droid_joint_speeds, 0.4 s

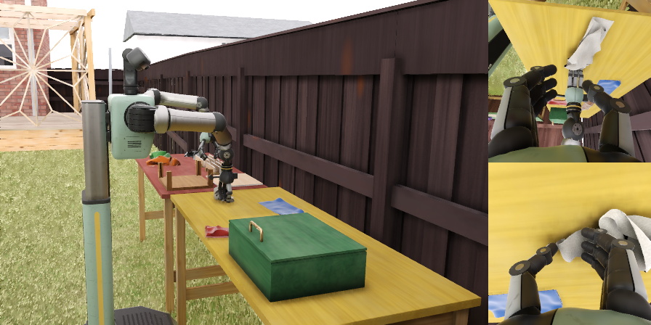R joints 87 -12 -115 60 -66 8 75, 536 101 24, 1 0 -100, 0 100 0, 37, tips 0 -28 145, 23 26 147, 0 26 147, -23 26 146. L joints 116 66 -119 103 -67 29 -50, 503 314 212, 0 -42 -91, 100 0 -1, 40, tips 0 30 145, 23 -28 147, 0 -28 147, -23 -28 147. Torso joints 777. Base. Camera -150 -2111 634, 33 93 -18, 94 -33 1

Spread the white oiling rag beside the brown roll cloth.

[0.00, 0.00, 0.00, 0.00, 0.00, 0.00, 0.00, 0.77, 0.000, 0.013, 0.000, 0.000, -0.013, 0.000, 0.000, -0.012, -0.001, 0.000, -0.014, 0.000, 0.00, 0.00, 0.00, 0.00, 0.00, 0.00, 0.00, 0.68, 0.000, 0.000, 0.000, 0.000, 0.000, 0.000, 0.000, 0.000, 0.000, 0.000, 0.000, 0.000, 0.000, 0.000, 0.000, 0.000]
